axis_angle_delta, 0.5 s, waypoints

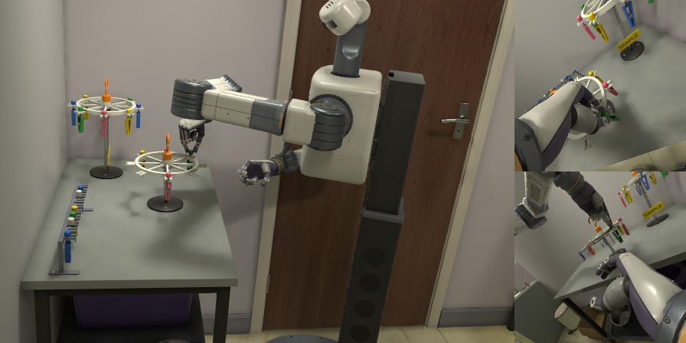R 292 -115 74, -15 97 -20, 97 19 18, 44, tips 15 17 124, 24 76 125, 7 76 126, -10 40 66, -21 39 60. L 498 -75 161, -3 0 -100, -90 -43 3, 3, tips 16 -33 125, 16 -58 126, 6 -44 67, -10 -42 58, -22 -41 54. Base. Camera -23 1523 748, 17 -92 -36, -97 -22 10

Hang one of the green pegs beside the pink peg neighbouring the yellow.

right position: 0.0 0.0 0.0; gripper: 4.3; thumb: 0.0 0.0 0.0; index: -0.1 0.0 0.0; middle: 0.0 0.1 0.0; ring: 0.0 0.0 0.0; little: 0.0 0.0 0.0
left position: 0.1 0.3 -0.2; gripper: 0.0; thumb: 0.1 -0.8 -0.2; index: 0.1 0.8 -0.2; middle: 0.0 0.0 0.1; ring: 0.0 0.0 0.0; little: 0.0 0.0 0.0
base: 0.0 0.0 0.0
